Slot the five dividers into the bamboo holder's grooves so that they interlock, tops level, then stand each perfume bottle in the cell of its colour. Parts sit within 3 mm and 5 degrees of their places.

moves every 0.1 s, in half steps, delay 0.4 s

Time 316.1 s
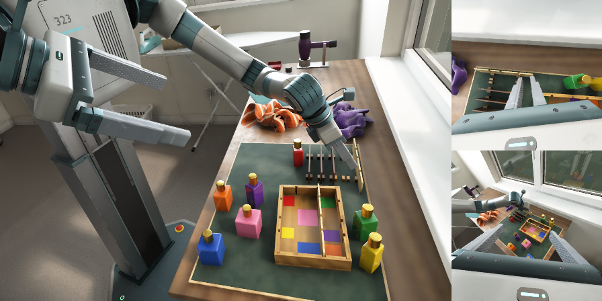C534 R473547349567560543532528409128e370556282 L569633405550587501502500400020e514592486

L520506537498450505500e533452482
L519506535498448505500e532452480
L518506533498448505500e531450481
L518508533495448504500e529452482
L518508533495448504500e527452482
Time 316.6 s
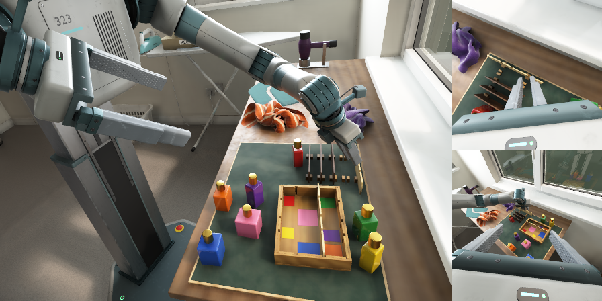C534 R473547349567560542532528409128e370556282 L573635412543589517537500407020e521583483

L517508534495450504500e525452483
L517508534495450504500e524456482
L517508532496450502500e515468480
L517508532495448503500
L517510530495448503500
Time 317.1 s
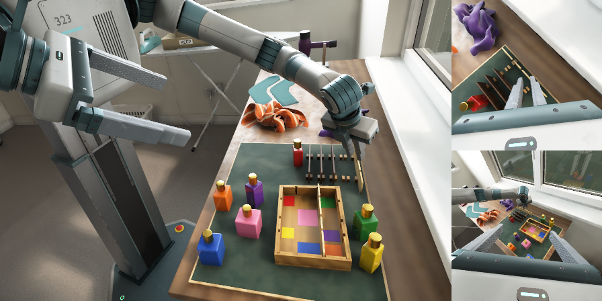C534 R473547349567560542532528409128e370556282 L577637419531590529568500427020e528573480

L516508528495450503500
L514508524496458502500
L510506522496466502500
L507508514497476499500
L503508510
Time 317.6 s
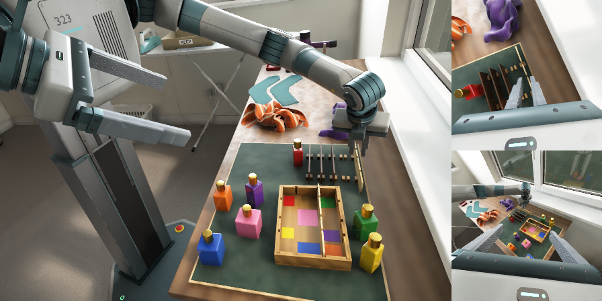C534 R473547349567560542532528409128e370555282 L581640425517592535590500455020e530567477

hold
L499504503500498500500
hold
hold
hold
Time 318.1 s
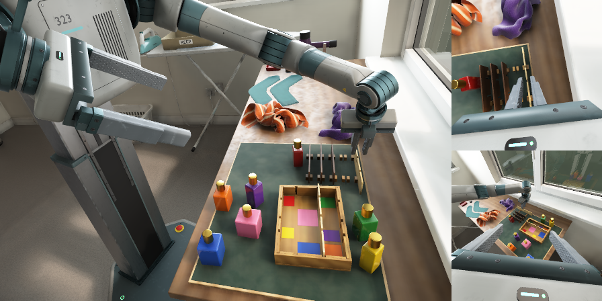C534 R473547349567560542532528409128e370555282 L583642428510593536597500474020e530567475

hold
L499512503
L499528503
L497542504
L497544504
L499532503
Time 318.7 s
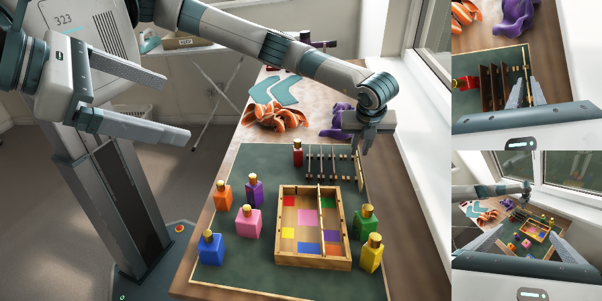C534 R473547349567560543532528409128e370555282 L583642428509593536597500475020e530568474

hold
hold
L499500503499500498480
hold
hold
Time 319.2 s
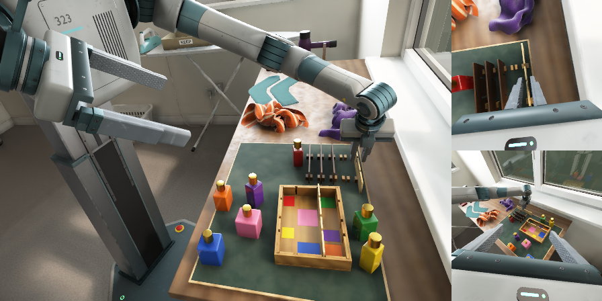C534 R473547349567560542532528409128e370555282 L583649428509593537597500475020e528570473

hold
L498494501
L498474501
L498454501500502500500
L498454501
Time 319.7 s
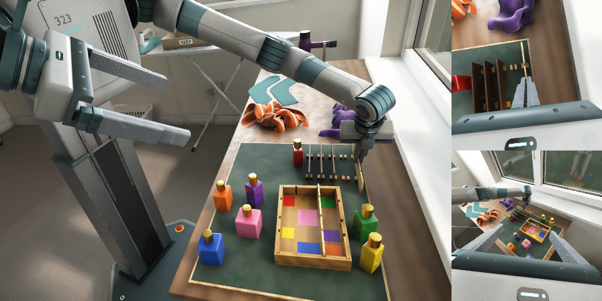C534 R473547349567560543532528409128e370555282 L583650428510593536597500475003e528571473

hold
hold
hold
hold
L488478494500516500500
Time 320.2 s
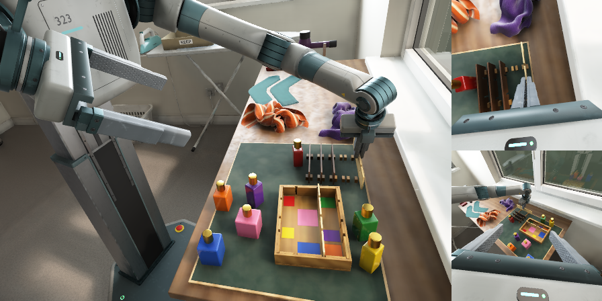C534 R473547349567560543532528410128e370555282 L583644428510593536596499474003e529569474

L480460485500532500500
L473452477498544501500
L473456475499548503500
L472464474501550502500
L472468474501550502500
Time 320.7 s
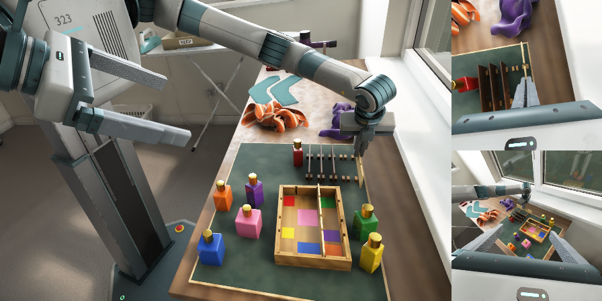C534 R473547349567560543532528410128e370555282 L582642427512593536595500470003e530568475

L470472475500550500500
L469474473500550500500
L469476473500550500500
L469476473501550502500
L468478471501550502500
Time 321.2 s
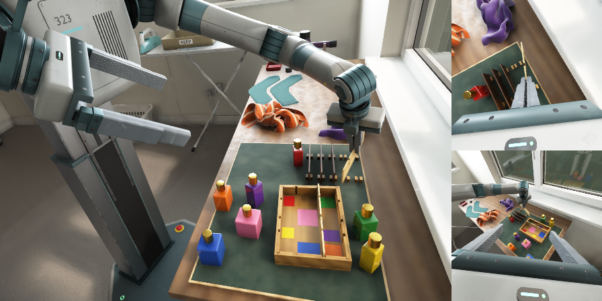C534 R473547349567560543532528410128e370555282 L577634422523593530580500440003e531566481

L468478471499550503500
L469480473498550501500
L469480473498552501500
L468482471500552500500
L468482471500550500500
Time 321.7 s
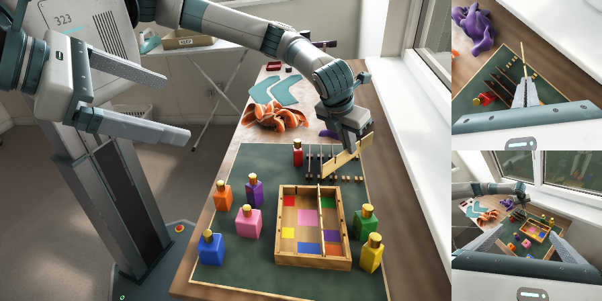C534 R473547349567560543532528410128e370555282 L571630416532593520554500416003e532564485

L468484471500550500500
L468484471500550500500
L466484470500550500500
L466484470501550502500
L466484470501550502500
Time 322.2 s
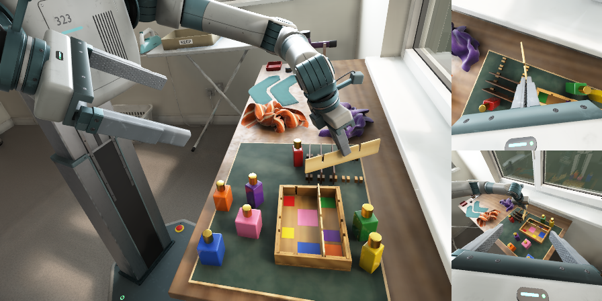C534 R473547349567560543532528410128e370555282 L565626410537593508520500402003e533562489

L466486470498552501500
L464486471498552501500
L465488473498552501500
L464486471500550500500
L464488471500550500500
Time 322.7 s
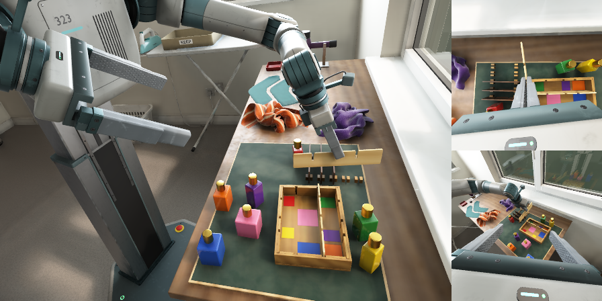C534 R473547349567560543532528410128e370555282 L558623403537593495485501401003e534559491

L464488471500550500500e507482505
L464490471498550501500
L463490474498550501500
L462490472501550502500
L463492474501552502500
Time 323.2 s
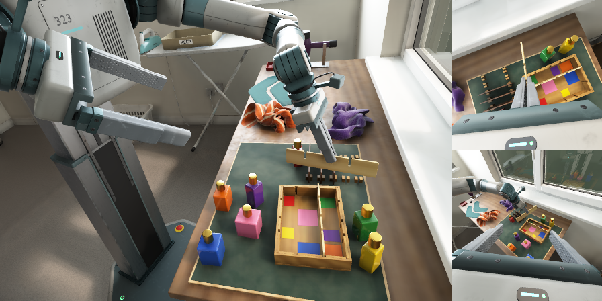C534 R473547349567560543532528409128e370555282 L551621397533593482451500413003e535557494

L460492473500552500500
L460492473498552501500
L460492473498550501500
L461494474500550500500
L461496474500550500500
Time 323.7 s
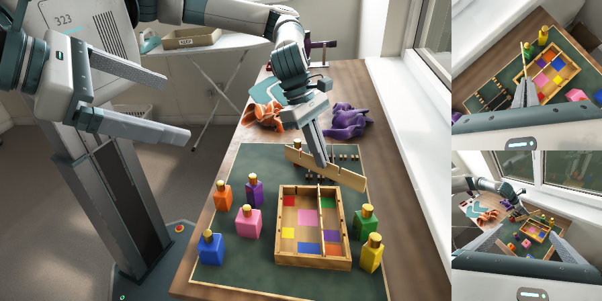C534 R473547349567560543532528409128e370556282 L544620390524593472423500436003e536554494

L461498474500552500500e506486484
L461500474500552500500
L461502474498550501500
L459504475499550503500
L460510477499550503500
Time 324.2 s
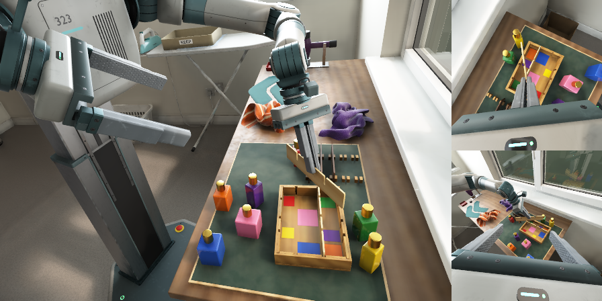C534 R473547349567560543532528409128e370556282 L536619385513593465406500467003e537552493

L462518476500550500500
L467546483500542500500
L475572485500532500500
L483586493500520500500
L490584498
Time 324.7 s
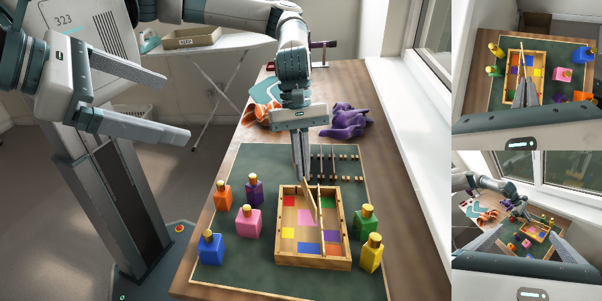C534 R473547349567560542532528409128e370556282 L528620379499593463400499502003e537551490

L496564502
L499544503
L499522503
hold
hold
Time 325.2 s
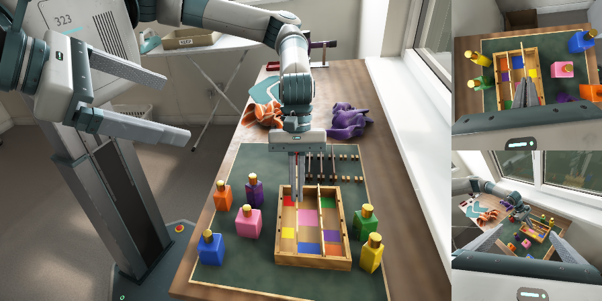C534 R473547349567560543532528409128e370556282 L524635376492593464402499520003e535557485

hold
L496490497
L493486495
L495490494e503492492
L496502497e501498493
L498508501e500500496
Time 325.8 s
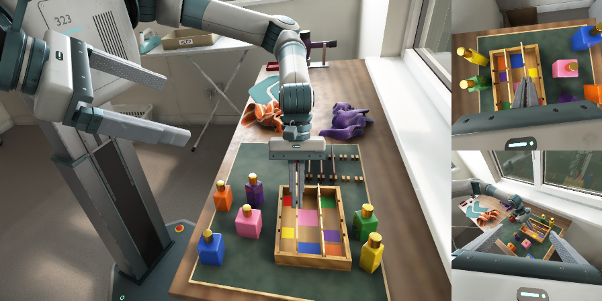C534 R473547349567560543532528409128e370556282 L524639376492593464402500520003e534560485

hold
hold
hold
hold
L499500503
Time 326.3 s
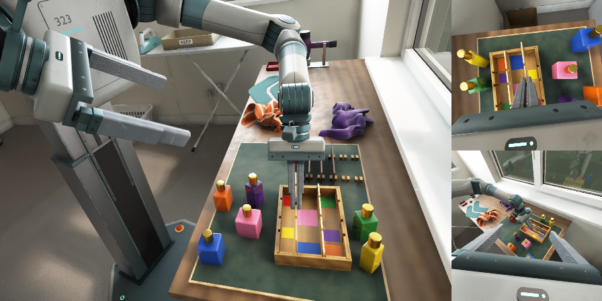C534 R473547349567560543532528409128e370556282 L524639375492593464402500521003e534560484

L500504500500502500500
L500510500
L498516501
L499526503
L499536503
L501542502
L501544502
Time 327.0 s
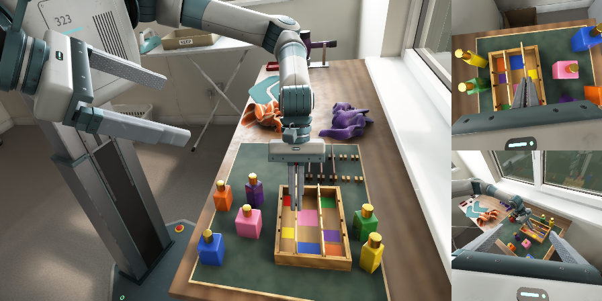C534 R473547349567560543532528409128e370556282 L524640375492593464402500522003e534560483

L501534502
L501524502
hold
hold
hold
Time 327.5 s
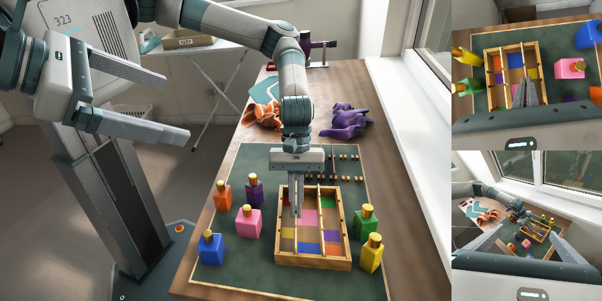C534 R473547349567560542532528409128e370556282 L524647375492593464402499521003e533563483

hold
L502510504
L502512504
hold
L501514502
hold
hold
L501514502500498500517
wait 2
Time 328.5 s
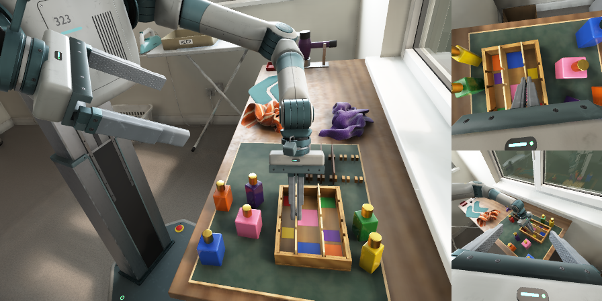C534 R473547349568560542532527409128e370556282 L524648375491593463402500522003e532565482

L499498503499500498500
L498494505
L498482505
L499466503
L498442501
L500424504
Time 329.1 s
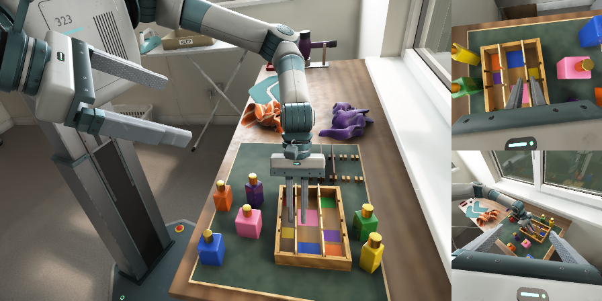C534 R473548349567560543532528410128e371556282 L524650375492593463402499521020e532566482

L506418522
L515424544498502501497
L528452577496502502497
L540476601493502503500e503472607
L546498618492502502500
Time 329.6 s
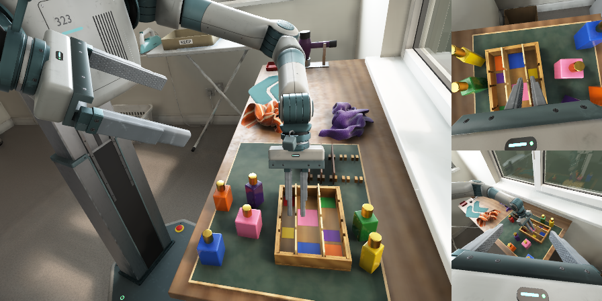C534 R473547349567560543532528409128e370556282 L524643375492593463402500521020e533562484

L547506626490502503500
L547512626492504502500
L547514626492504502497
L547516626492504502500
L547518626493502503500
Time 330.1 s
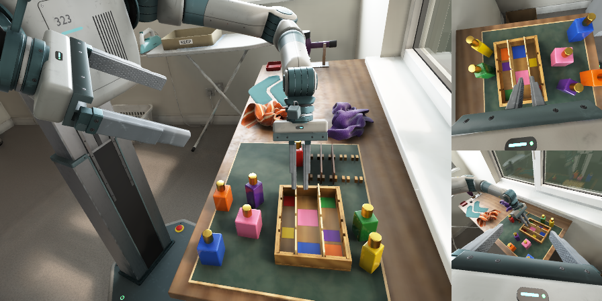C534 R473547349567560543532528410128e370556282 L530634390491592461402500522017e535555500

L548518623493502503500
L546518618492502502500e467478585
L540514601494502501500
L529512579494502501500
L520510550
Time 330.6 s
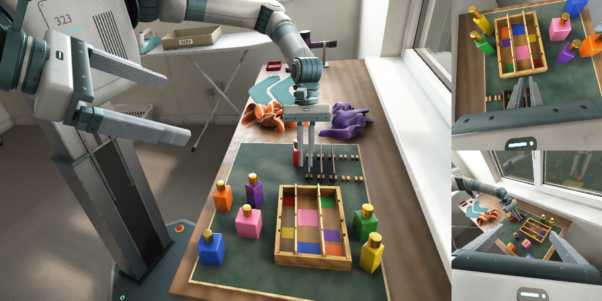C534 R473547349567560543532528410128e370556282 L539637415489589456403500524014e529552525

L509512529
hold
hold
hold
hold
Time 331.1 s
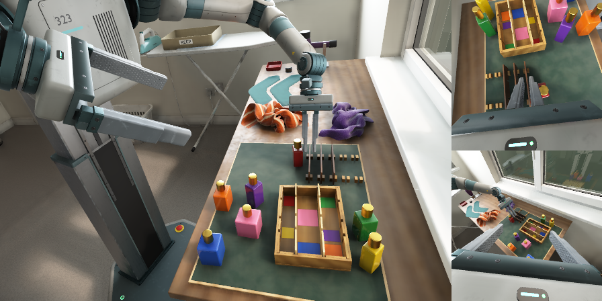C534 R473547349567560542532527409128e370556282 L547640435487587452403500525014e523549539

hold
hold
L497498499
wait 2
L497514499
L496530497
L496544500
L498546501
L498532501
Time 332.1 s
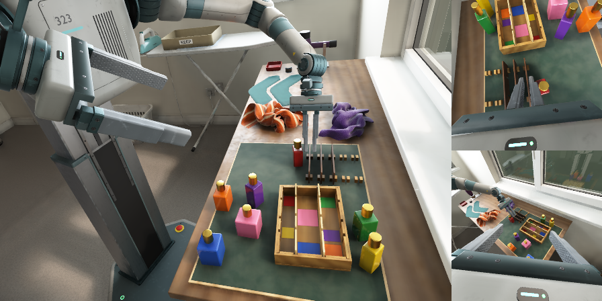C534 R473547349567560542532527409128e370556282 L547641436487586451403500525014e523549540

hold
hold
L498500501500500500486
hold
hold
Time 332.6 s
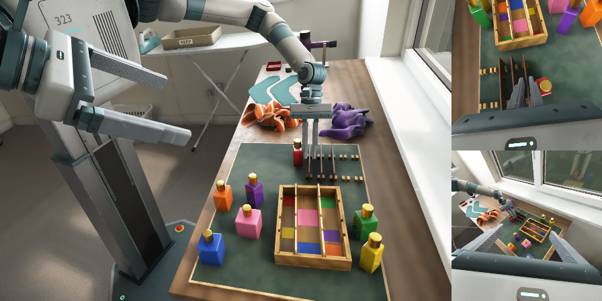C534 R473547349567560542532527409128e370556282 L547649436487586451403500526014e522553538

hold
L498496501
L498484501
L498464501
L498438501
L497416499
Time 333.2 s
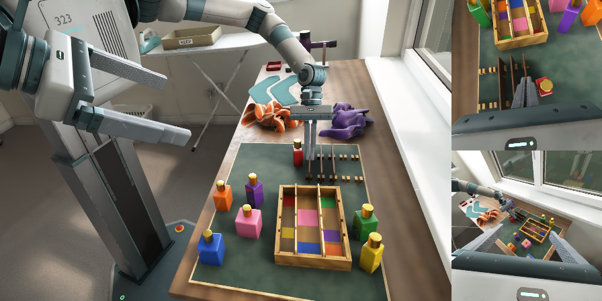C534 R473547349567560542532527409128e370556282 L547650436487586451403500526003e522553537

L495394494500496500500
L494384487500488500500
L492392475500476500500
L491410462500464500500
L488434452501456502500e513480489
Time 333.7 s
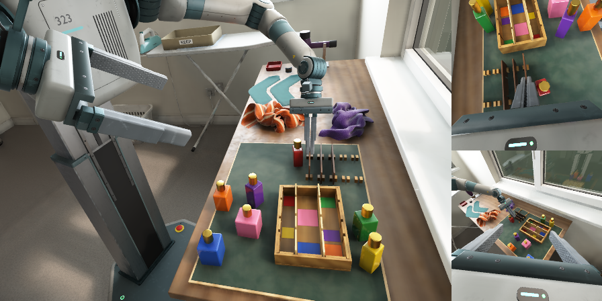C534 R473547349567560542532527409128e370556282 L547642436487586451403500525003e522550540

L488452448500450500500
L487466446500450500500
L487474446497448499500
L488478448497448499500
L486484449497448499500
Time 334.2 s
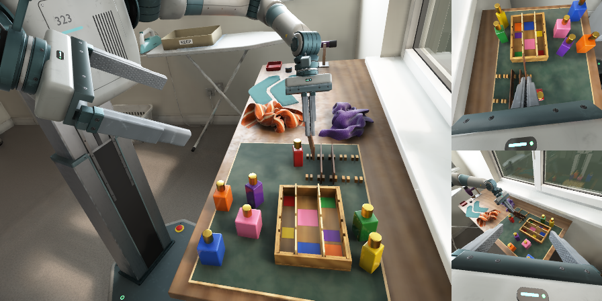C534 R473547349567560542532527409128e370556282 L546622430496587450400500508003e523542542

L487488451500448500500
L487490451500450500500
L487494451500450500500
L488496452499448498500
L486500453499448498500e517544412
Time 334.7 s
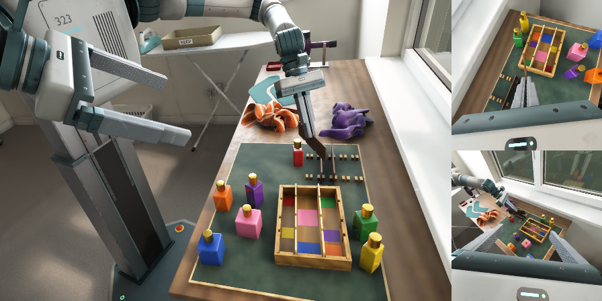C534 R473547349567560542532528409128e370556282 L544617420513587452404500473003e526545536

L486502453499448498500e517542405
L486504453499450498500
L485508454500450500500
L485510454500450500500
L485514454500448500500
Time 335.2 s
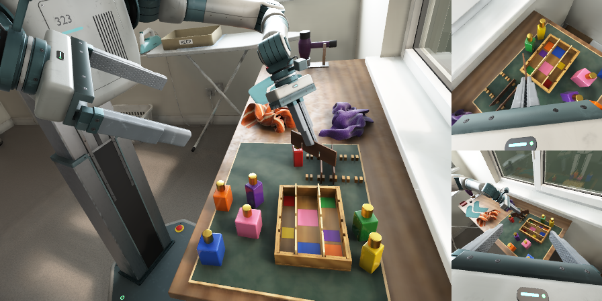C534 R473547349567560542532527409128e370556282 L542616410529587460419500441003e530554522

L483518455499448498500
L484524457499450498500
L482536458499450498500e482542393
L483550460500454500500e488520397
L488560470500466500500e498498421
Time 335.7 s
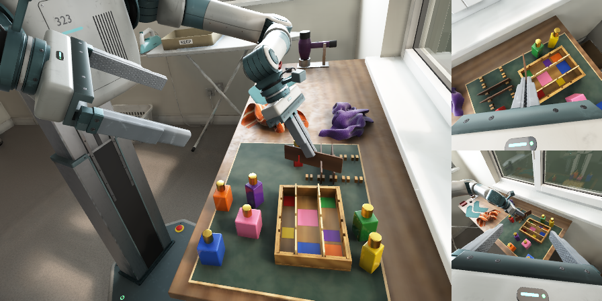C534 R473547349567560542532527409128e370556282 L539618400541587472445500417003e532563501

L494564483499480498500e501492451
L497556495
L499540503
hold
L497510504500500500500
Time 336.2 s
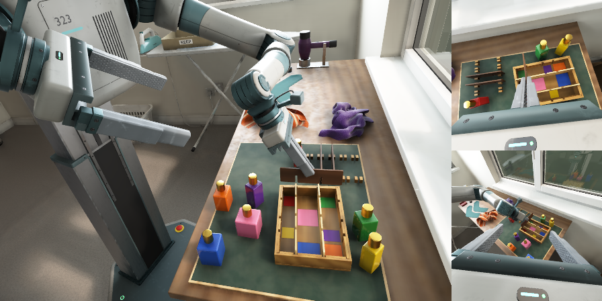C534 R473547349567560542532527409128e370556282 L536627391548587488475500403003e530570480

hold
hold
hold
hold
hold
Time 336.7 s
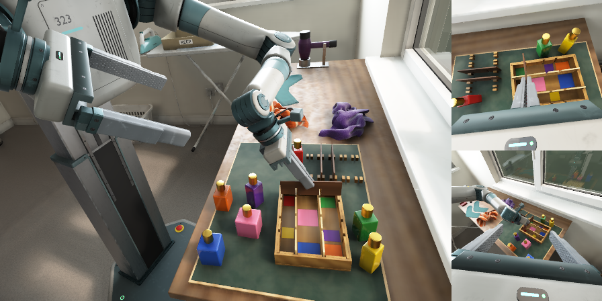C534 R473547349567560543532527409128e370556282 L536635390549586489479500402003e529570478

hold
L502496504
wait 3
L499500503
L499504503
L497512504
L497518504
